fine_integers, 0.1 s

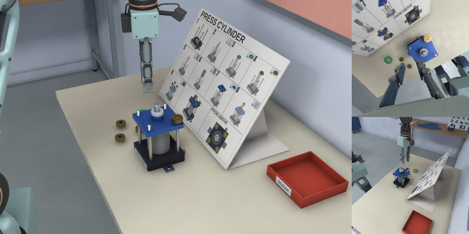R 381 358 994, 0 0 -100, -7 -100 0, 37. Base. Camera 256 -566 1474, 17 83 -54, 98 -21 -1
38074,35812,99440,-31380,1073,28,3704,0,0,0

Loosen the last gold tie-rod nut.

40065,32691,100040,-30538,7590,-53,3707,-7,16,1
